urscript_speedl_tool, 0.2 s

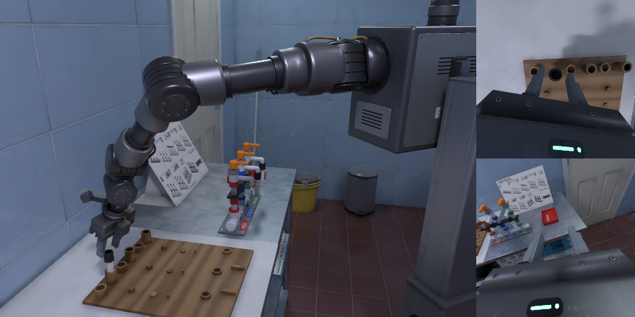R 472 389 1532, -86 35 37, 39 0 92, 48. L -355 559 881, -31 94 17, 48 0 88, 42. Camera 682, 0 33 94, 100 1 0

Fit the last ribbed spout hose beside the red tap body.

speedl(in_tool([0.000, 0.000, 0.000, 0.00, 0.00, 0.00]), a=5) # right
rq_move(144) # right
speedl(in_tool([-0.028, -0.001, 0.071, 0.04, 0.03, -0.03]), a=5) # left
rq_move(157) # left
